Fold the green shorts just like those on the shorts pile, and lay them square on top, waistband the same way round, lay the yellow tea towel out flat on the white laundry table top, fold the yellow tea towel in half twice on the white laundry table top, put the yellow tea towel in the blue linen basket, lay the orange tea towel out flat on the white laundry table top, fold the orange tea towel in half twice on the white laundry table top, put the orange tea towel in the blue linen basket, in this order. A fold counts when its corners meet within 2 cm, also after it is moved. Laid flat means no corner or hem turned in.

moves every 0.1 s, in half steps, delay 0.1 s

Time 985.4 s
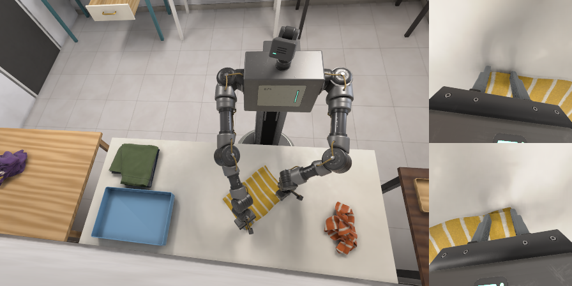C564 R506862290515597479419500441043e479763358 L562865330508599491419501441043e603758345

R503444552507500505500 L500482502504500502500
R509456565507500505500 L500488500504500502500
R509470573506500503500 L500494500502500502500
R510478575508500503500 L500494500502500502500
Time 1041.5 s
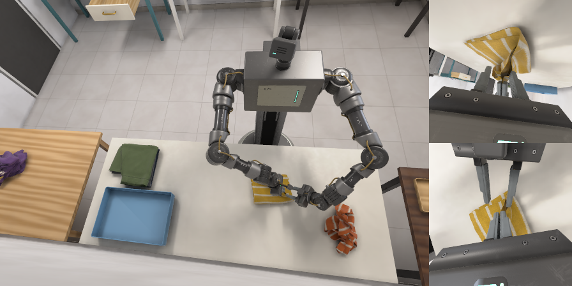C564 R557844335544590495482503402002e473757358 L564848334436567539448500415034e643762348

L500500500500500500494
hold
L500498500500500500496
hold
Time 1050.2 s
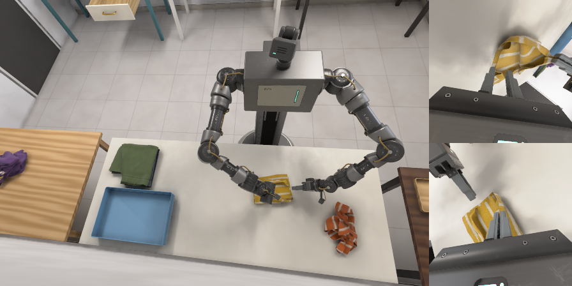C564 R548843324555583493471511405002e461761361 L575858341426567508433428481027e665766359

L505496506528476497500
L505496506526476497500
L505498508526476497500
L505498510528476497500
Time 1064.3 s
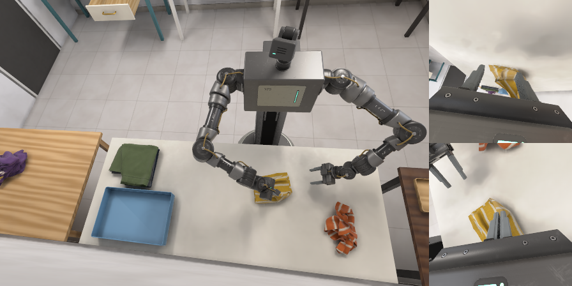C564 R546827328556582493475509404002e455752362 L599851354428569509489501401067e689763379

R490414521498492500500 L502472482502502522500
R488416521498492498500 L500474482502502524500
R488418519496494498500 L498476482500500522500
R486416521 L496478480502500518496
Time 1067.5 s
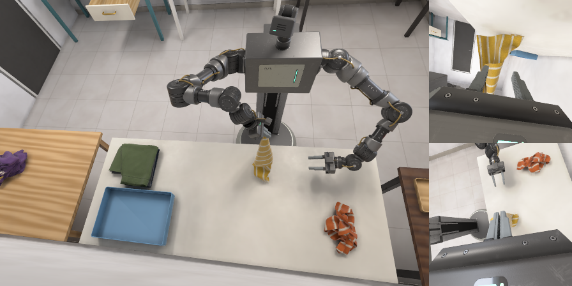C564 R534755376557582493488501401002e438707409 L594833369404525512488500401051e688772408

hold
hold
hold
hold
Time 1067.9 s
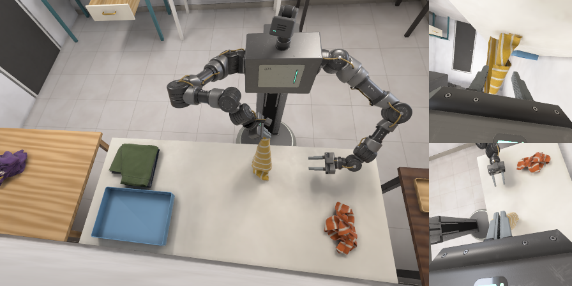C564 R534755377557582493488500401002e438707409 L594833370404525512487500401051e688772408

hold
hold
hold
hold
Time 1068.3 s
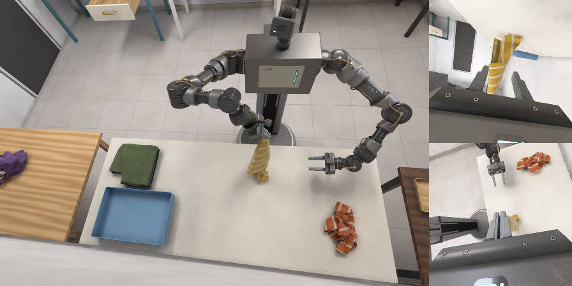C564 R534755376557582493488501401002e438707409 L594833369404525512487500401051e688772408

hold
hold
hold
hold
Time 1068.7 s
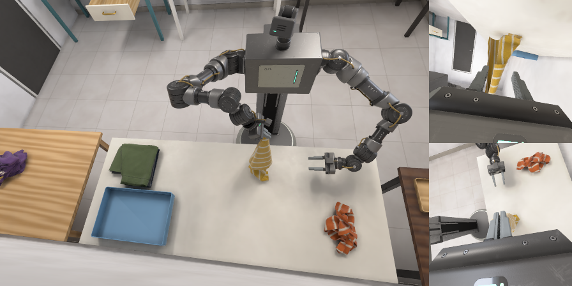C564 R534755376557582493488501401002e438707409 L594833369404526512487500401051e688772408

hold
hold
hold
hold
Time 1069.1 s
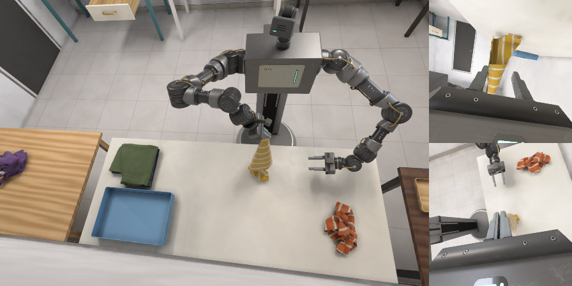C564 R534755376557582493488501401002e438707409 L594833369404526512487500401051e688772408

hold
hold
hold
hold
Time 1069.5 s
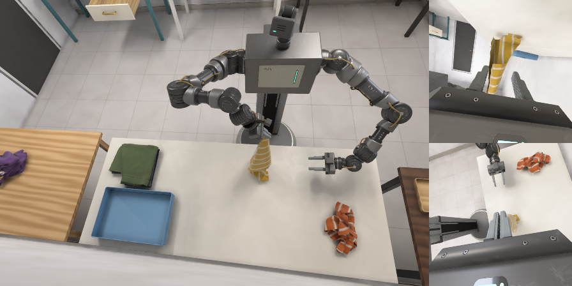C564 R534755376557582493488501401002e438707409 L594833369404525512487500401051e688772408

hold
hold
hold
hold
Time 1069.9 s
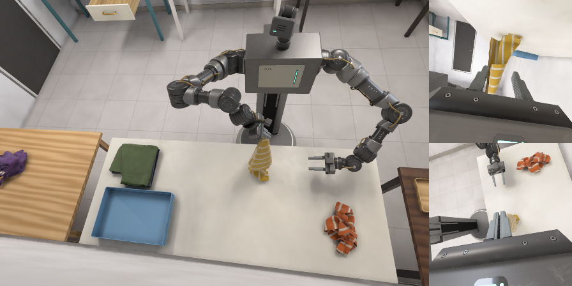C564 R534755376557582493488501401002e438707409 L594833369404526512487500401051e688772408

hold
hold
hold
hold
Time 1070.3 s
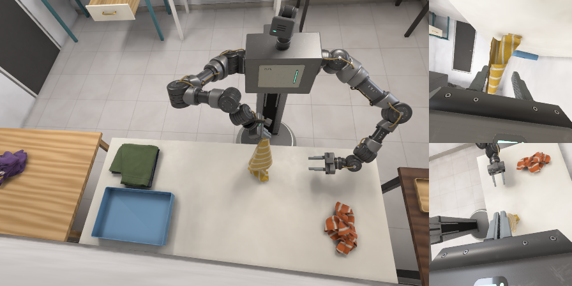C564 R534755376557582493488501401002e438707409 L594833369404525512487500401051e688772408

hold
hold
hold
hold
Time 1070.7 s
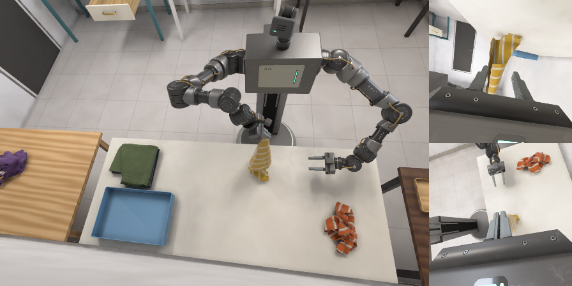C564 R534755376557582493488501401002e438707409 L594833369404525512487500401051e688772408

hold
hold
hold
hold
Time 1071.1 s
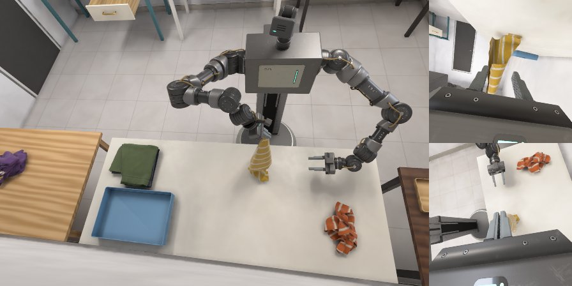C564 R534755376557582493488501401002e438707409 L594833369404525512487500401051e688772408

hold
hold
hold
hold
hold
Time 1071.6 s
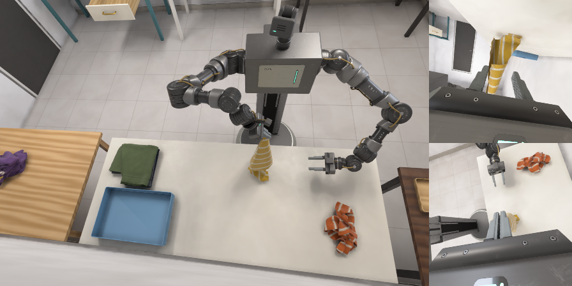C564 R534755376557582493488501401002e438707409 L594833369404525512487500401051e688772408

hold
hold
hold
hold
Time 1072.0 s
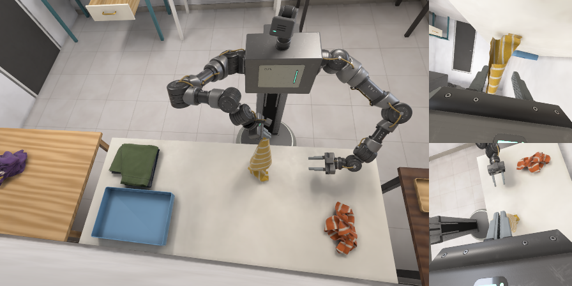C564 R534755376557582493488501401002e438707409 L594833369404525512487500401051e688772408

hold
hold
hold
R500498500504506500500 L498498502
R500498500510514499500 L496498502500498500500
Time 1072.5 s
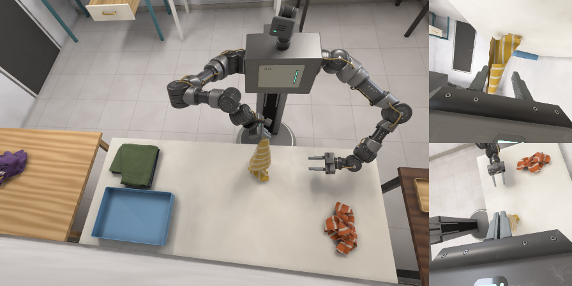C564 R534755376557582493486502401002e438707409 L594833369404526512487500401051e688772408

R498498498516522498500 L496498502500498502500
R498498498520528498500 L494498503500498502500
R498496498522530498500 L492496503500496502500
R498496498522532498500 L492496505
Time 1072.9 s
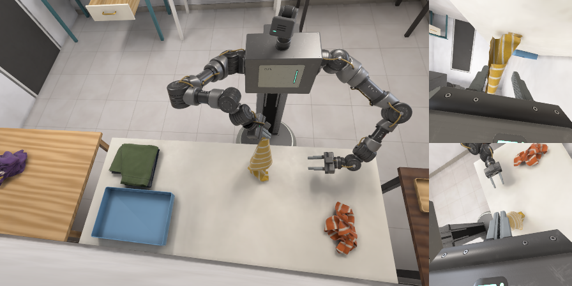C564 R534755376557582494468515406002e438708408 L592832370404524510489500401051e688772409

R498496498522532498500 L494498505500496502500
R498496496522532498500 L492496505
R498496496522532498500 L492496505500498502500
R498496498522532498500 L492496503500496502500
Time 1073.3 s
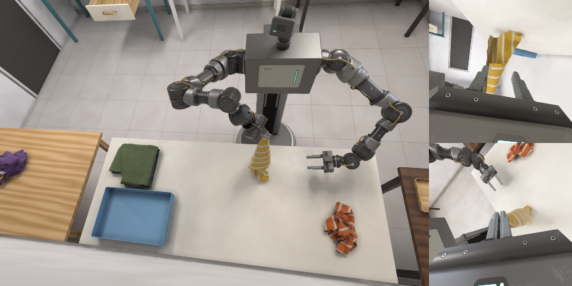C564 R533754375557582493448530420002e438708408 L591832371403523508491500400051e689773410

R498498498522532498500 L492498503
R498498498522532498500 L490498505500496502500
R500496498522532498500 L490498505
R500496498522530498500 L492498505500496502500
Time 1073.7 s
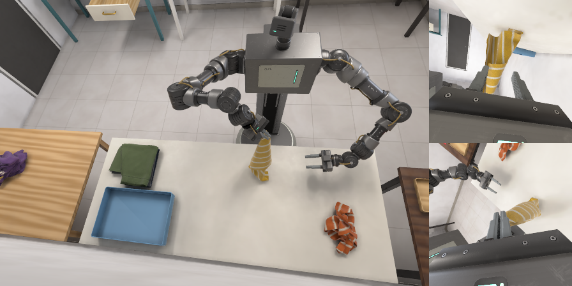C564 R533753374557582493432542440002e439709407 L589831371403522506494500400051e689774411

R498496498522530498500 L492496505
R498498498522532498500 L490496505500496502500
R498498498522532498500 L490496503500496502500
R498496498522532498500e502498500 L492496505500496502500
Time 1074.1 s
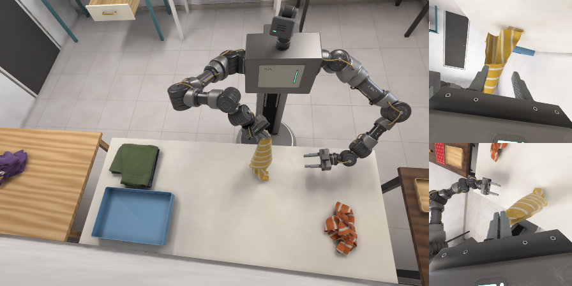C564 R532753374557582493422551464002e439710407 L587831372402521503497500400051e690775412

R498496496522532498500 L490496505500496502500
R498496498522532498500 L490496505500494502500
R498496498522530496500 L490498503498494502500
R498496498522530496500 L490498503498494502500
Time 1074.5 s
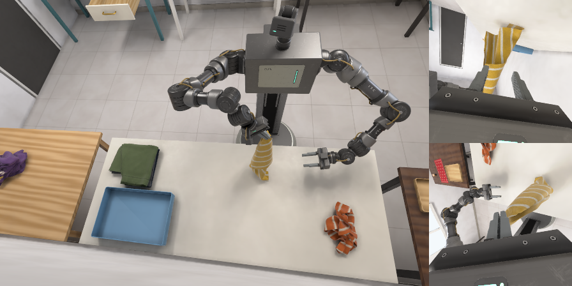C564 R532752373557582493418557492002e439710407 L585830373402519499501500400051e690776414

R498498496522532498500 L488496505500494502500
R498498496522532498500 L488496505500494502500
R500496498522532498500 L490498505500494504500
R498496498522530498500 L488498505500494504500
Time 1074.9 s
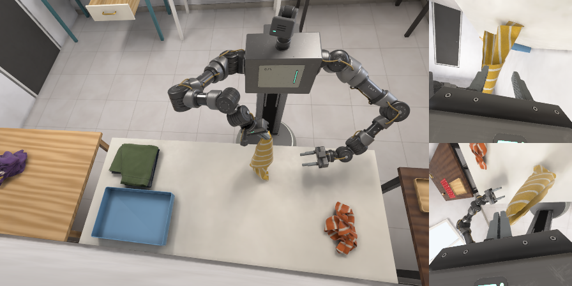C564 R532751373557582493421557520002e439711406 L583829374402517495505500400051e690778415

R498496498522530498500 L488496503500494502500
R498498498522532498500 L488496505500494502500
R498498498522532498500e500496502 L488496505500494502500
R498496498522532498500 L488498505498494502500
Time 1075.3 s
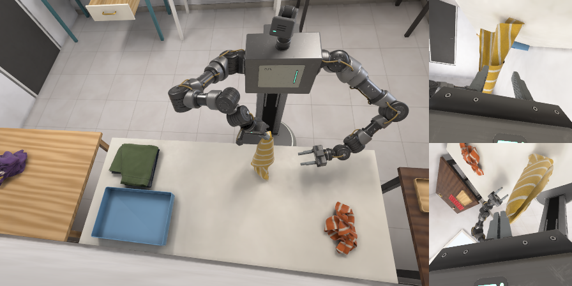C564 R531751372557582494429553547002e439711406 L581829375402516491509500400051e690779416

R498494498520532498500 L486496505498494502500
R500496498520530498500 L486496505500494502500
R500498498518524498500 L490498503500494502500
R498498498514518499500 L492498503
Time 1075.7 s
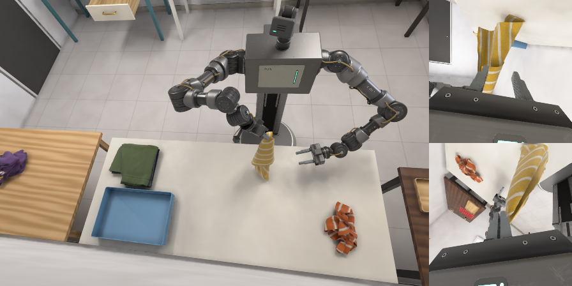C564 R531750372557582493442546568002e440711406 L578828376402514487514500401051e690781417

hold
R500500500502504500500
hold
hold
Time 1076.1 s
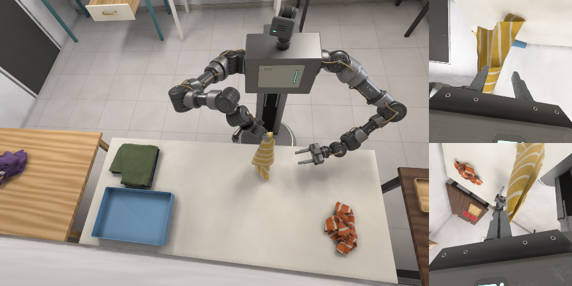C564 R531750372557582493445544572002e440711406 L578828376402514486514500401051e690782417

hold
hold
hold
hold
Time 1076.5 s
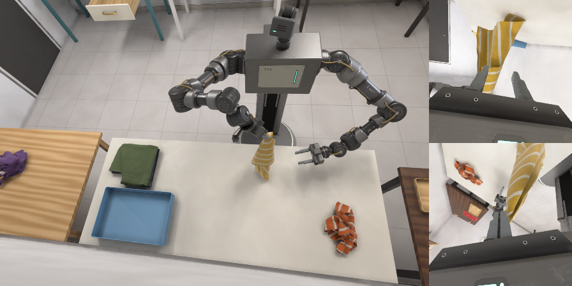C564 R531750372557582493445544571002e440711406 L578828376402514486514500401051e690782417

hold
hold
hold
hold
L495496511500492502497
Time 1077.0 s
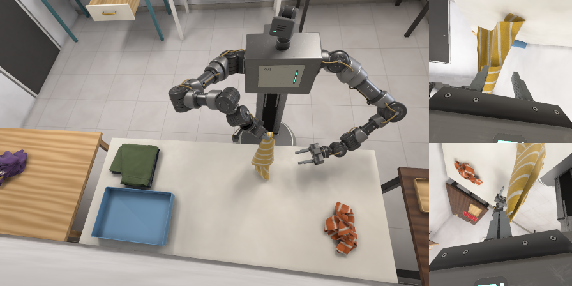C564 R531750372557582493445544571002e440711406 L578828376402514486514500401051e690782417

L492490519498484504500
L487484529496474504500
L482480538496466504494
L476480541499462506500e496540537
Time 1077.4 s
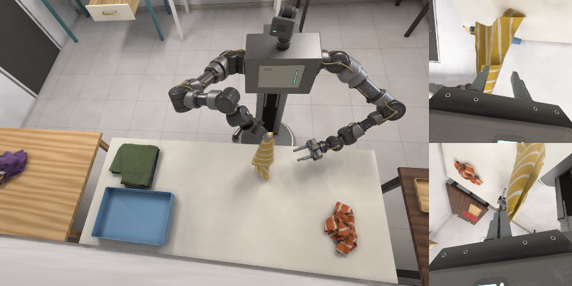C564 R531750371557582493445544571002e440711406 L575825382406511469531499405042e692786424

L474480537499462508497
L469480531497462506500
L467482527497462506497
L464482522497464506500
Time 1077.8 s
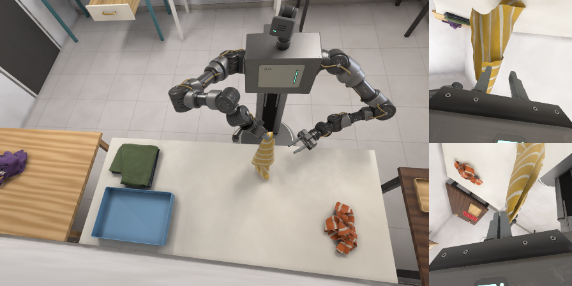C564 R531750371557582493445544571002e440711406 L569821388417506444556499417036e686799431

L462484518497462506500
L461484514496462504500
L457486512498462502500
L451486509498462502500e364598572
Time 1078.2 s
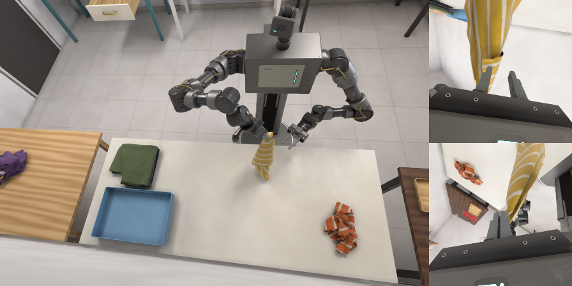C564 R531750372557582493445544571002e440711406 L561818391435503424576500435036e667820444

L447488509498460502500e349586577
L445488510496460500500
L445488510496462500500e340548592
L452490507498468500500e366528588
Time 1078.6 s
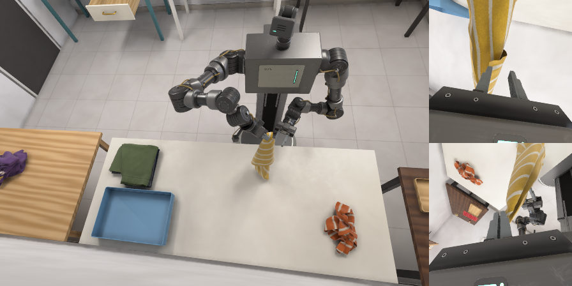C564 R531750371557582493445544571002e440711406 L549815393458501409591500458036e636835461

L464492506498478500500e402512564
L482496504498488500500
hold
L502500498500500502500
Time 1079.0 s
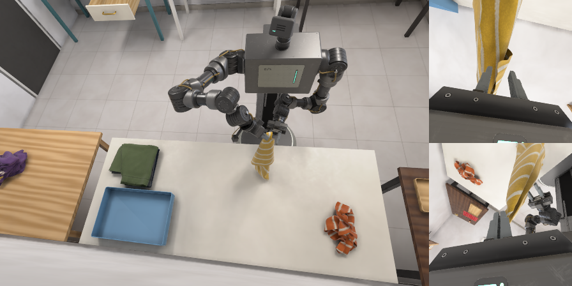C564 R531750372557582493445544571002e440711406 L545815394468500405595499468036e622836469

hold
hold
hold
hold
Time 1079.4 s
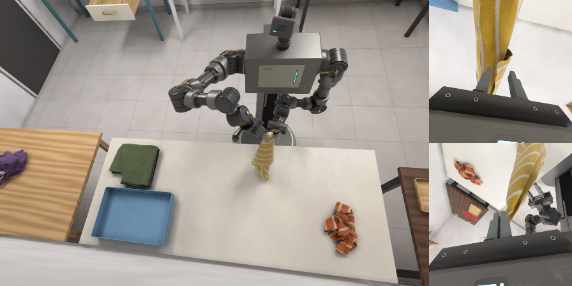C564 R531750372557582493445544571002e440711406 L545815394468500405595500468036e623836469

hold
hold
hold
hold
